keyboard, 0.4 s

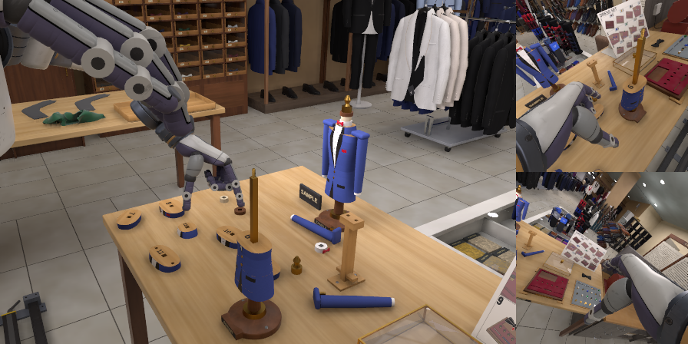R -105 92 238, 32 94 12, 88 -34 33, 96, tips 15 -12 123, 21 106 124, 4 106 125, -13 107 122, -28 104 102. L -86 409 783, 6 91 -42, -99 0 -14, 62, tips 15 6 124, 15 -100 125, 6 -43 74, -10 -40 66, -22 -40 59. Camera 1458, 0 40 92, 100 0 0

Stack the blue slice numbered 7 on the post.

L> a52 f24 w56 e22 x1
